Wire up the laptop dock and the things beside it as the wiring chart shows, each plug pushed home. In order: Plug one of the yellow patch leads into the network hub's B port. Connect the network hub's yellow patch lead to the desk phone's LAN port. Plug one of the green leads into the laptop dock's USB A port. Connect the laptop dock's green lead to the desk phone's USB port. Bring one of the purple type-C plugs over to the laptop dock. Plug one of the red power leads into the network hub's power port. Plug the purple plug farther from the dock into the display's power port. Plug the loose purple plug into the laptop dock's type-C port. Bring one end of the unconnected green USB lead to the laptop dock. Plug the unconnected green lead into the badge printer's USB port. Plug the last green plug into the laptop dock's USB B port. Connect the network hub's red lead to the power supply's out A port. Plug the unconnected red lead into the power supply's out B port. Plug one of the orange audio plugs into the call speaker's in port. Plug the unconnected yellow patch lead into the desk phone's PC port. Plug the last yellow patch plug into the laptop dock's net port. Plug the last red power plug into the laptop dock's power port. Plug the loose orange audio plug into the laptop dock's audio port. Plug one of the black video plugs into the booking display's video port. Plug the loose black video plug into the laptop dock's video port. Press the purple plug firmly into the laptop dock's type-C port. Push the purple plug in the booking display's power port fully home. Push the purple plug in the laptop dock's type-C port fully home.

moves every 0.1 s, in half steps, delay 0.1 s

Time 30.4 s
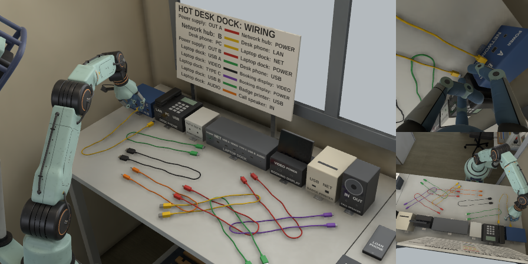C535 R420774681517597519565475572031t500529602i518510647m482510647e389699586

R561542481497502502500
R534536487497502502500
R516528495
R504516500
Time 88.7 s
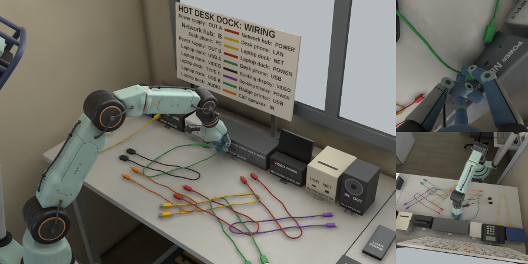C535 R501782618518596520564473572015t500529602i509501646m491501647e418698564

Ri500511502m501510500
Ri500516502m502515500
R507502508i499523504m502522501
R501502502i502525505m501523503
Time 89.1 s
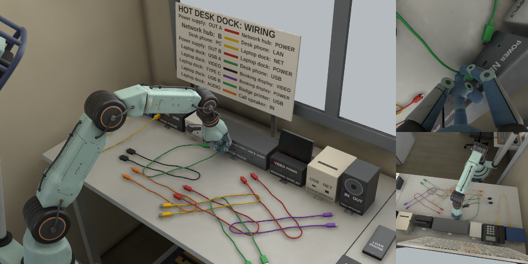C535 R501782619518596520564473572015t500528602i509498645m491499645e418699564

R496502493i504527506m500524504
R495500491
R497500495
R500500500i499493498m501492499
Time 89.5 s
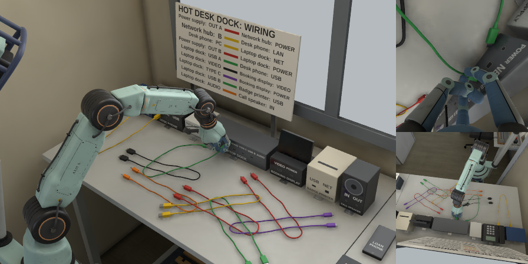C535 R499782616518596520564473572022t500528602i509510648m491511647e416696563

Ri498485495m502483497
Ri498479492m502476495
Ri498493497m501494498
Ri499504501m501505500
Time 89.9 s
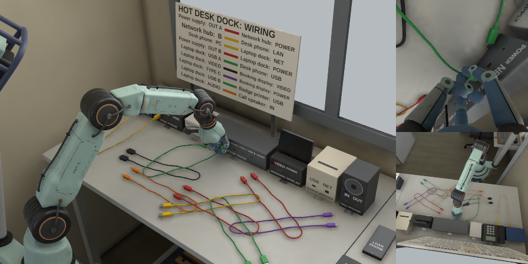C535 R499782616519596521564472572015t500529602i509499645m491498646e416696563

Ri499508502m501509501
Ri500506502m501507501
Ri501505502m498506501
Ri509509501m491508501
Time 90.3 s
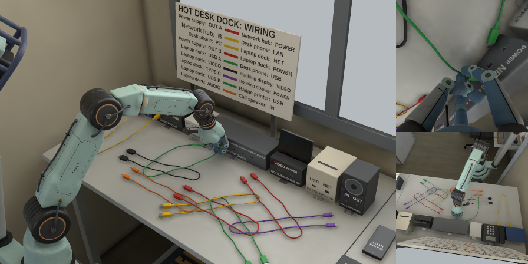C535 R499782616519596521564472572015t500528602i509502646m491502646e415696562

hold
Ri507505500
Rm497502500
hold
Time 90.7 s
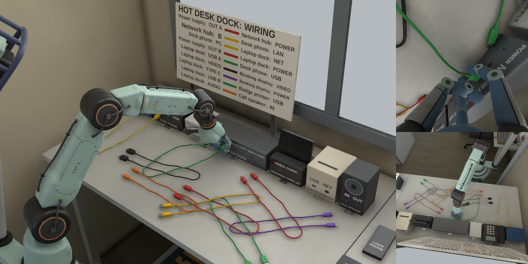C535 R499782616519596521564472572029t500529602i517510647m483509647e416696562

hold
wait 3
R495486496
R486470492
R461460500
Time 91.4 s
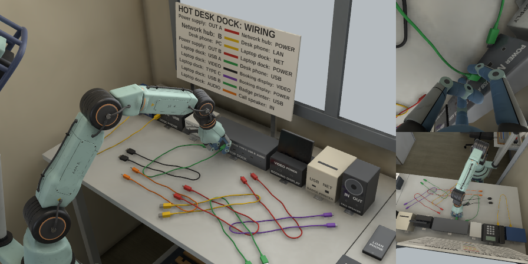C535 R499781616519596521564472572030t500529602i518510647m482510647e415695562

R435456512500498500500
R422468529498488501500
R418484546498476501500
R420498558499466503500
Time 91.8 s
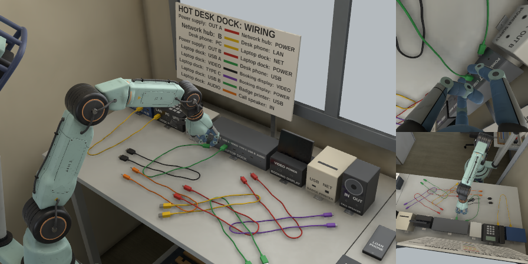C535 R486773619518596521561472574030t500528602i518510647m482510647e406689559

R425504562499462503500
R429514565499462503500
R436526565498464501500
R453540555498474501500
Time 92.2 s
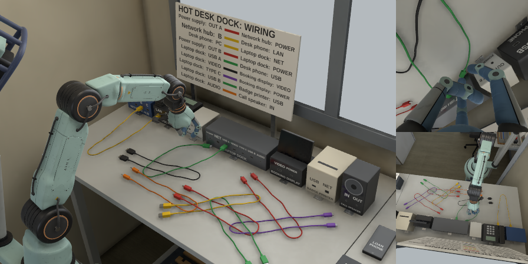C535 R469774632511596524539473588030t500528602i518510647m482510647e401687561

R469546546501486502500
R487540529501494502500
R498528513
R500514504
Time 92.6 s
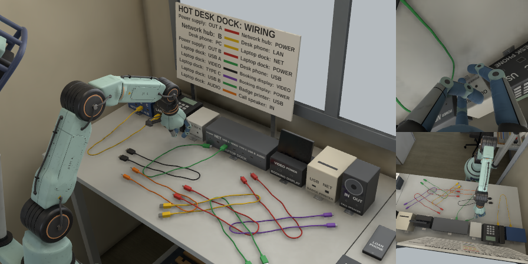C535 R462783642507597524527475593030t500529602i518510647m482510647e403691567

R501504502
hold
hold
hold
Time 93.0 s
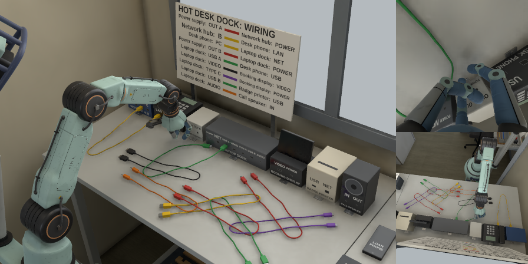C535 R462785643507597525527474593030t500528602i518510647m482510647e403692568

R499504498
R500508500
R500510500
R500510500
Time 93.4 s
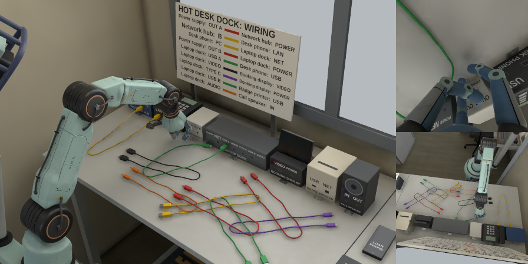C535 R462786643507597525527474593030t500529602i518510647m482510647e404692568

R500512500
R500512500
R500510500
R500510500
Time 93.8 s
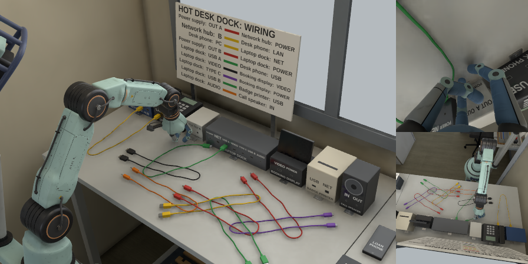C535 R462788643507597525527474593030t500528602i518510647m482510647e404692569

R500510500
R500510500
R500500500
Rm500501500
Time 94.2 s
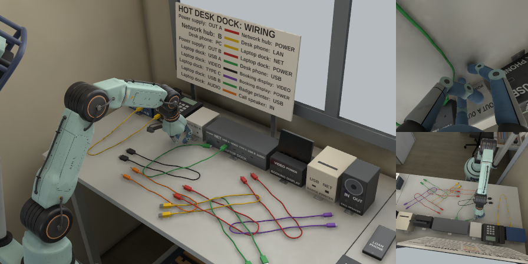C535 R462790643507597525527474593031t500529602i518511646m482511647e404693569

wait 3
Ri501500500m500499500
hold
hold
R502500496
R507500484
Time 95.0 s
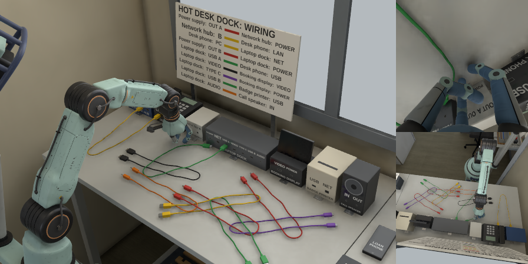C535 R462789643507597525527474593031t500528602i518511646m482510646e404693569

R509500472i499500500
R509500467
R509500467
R510500466
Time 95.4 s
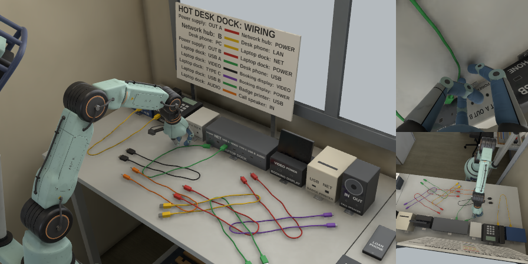C535 R464789638507597525527474593031t500529602i518511647m482510646e404691567

R510500466
R509500467
R510500469
R511500468
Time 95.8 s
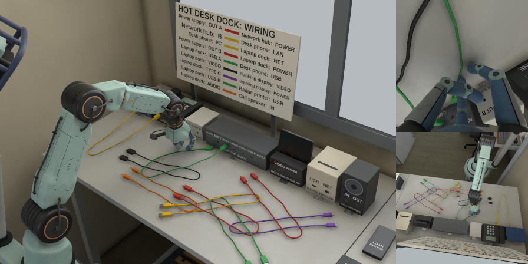C535 R466789630507597525527474593030t500528602i518511646m482510646e404689563

R510500466
R510500466
R510500466
R510500466
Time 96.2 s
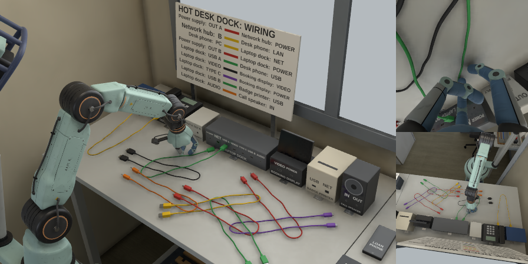C535 R468789623507597525527474593030t500529602i518511646m482510646e403688560

R509500472
R504500484
hold
hold
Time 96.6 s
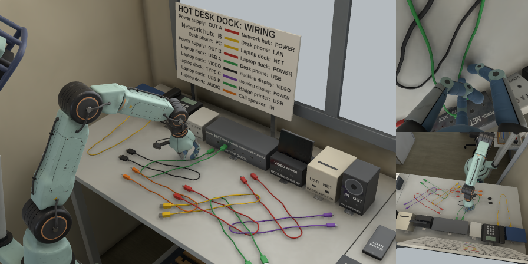C535 R470789617507597525527474593030t500528602i518511646m482510646e403687558

hold
R500486504
R503466510
R511444515498508501500
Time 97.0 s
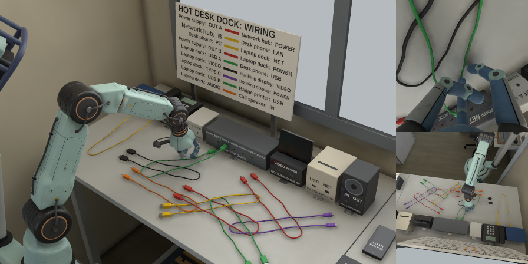C535 R470787618507597525527474593030t500529602i518511646m482510646e402687558

R522430517496522500500
R534438519494542501500
R543456519493560504500
R551476519492568507500
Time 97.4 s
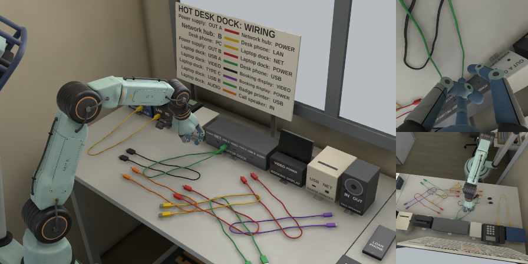C535 R476774621511597519548478585030t500528602i518511647m482510646e402687559

R553490520492570507500
R548512518494558506500
R540528514496544505500
R526532508498526501500
